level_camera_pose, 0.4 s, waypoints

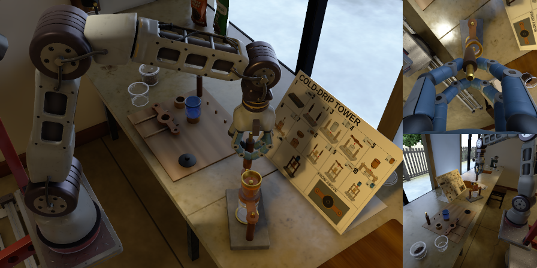R 116 771 706, 0 100 0, 100 0 0, 15, tips 19 -15 146, 18 16 146, -18 5 142, -18 -5 142. Base. Camera 1089, 0 71 70, 100 0 0
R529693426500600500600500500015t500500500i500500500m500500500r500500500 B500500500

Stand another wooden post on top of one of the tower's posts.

R533705407501600500600499500000t500522489i500468483m500480488r500521488
